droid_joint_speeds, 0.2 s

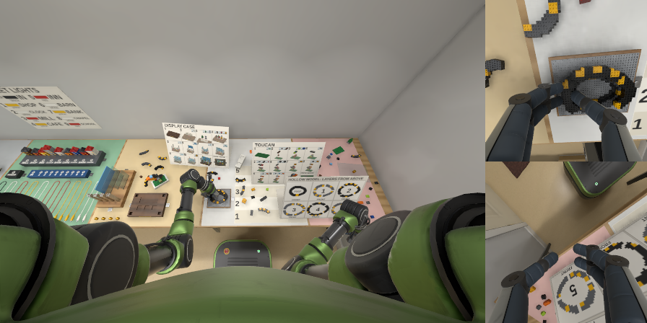R joints 51 -15 106 -38 -80 -105, 223 -500 132, 0 0 -100, 54 84 0, 23, tips 0 -21 146, 12 19 147, -12 19 147. L joints 6 0 78 37 -90 69, 432 195 48, 0 1 -100, -17 -99 -1, 11, tips 0 16 146, 12 -12 146, -12 -11 147. Torso joints 816. Base. Head 0 59. Camera 100 0 1006, 51 0 -86, 0 -100 0

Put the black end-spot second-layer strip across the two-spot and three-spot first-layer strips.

[0.00, 0.00, 0.00, 0.00, 0.00, 0.00, 0.82, 0.000, 0.000, 0.000, 0.000, 0.000, 0.000, 0.000, 0.000, 0.000, -0.03, -0.01, 0.03, -0.04, 0.01, 0.04, 1.00, 0.000, 0.018, 0.007, 0.000, -0.009, 0.005, 0.000, -0.021, 0.011, 0.000, 0.000, 0.000, 0.00, 0.00, 0.00]
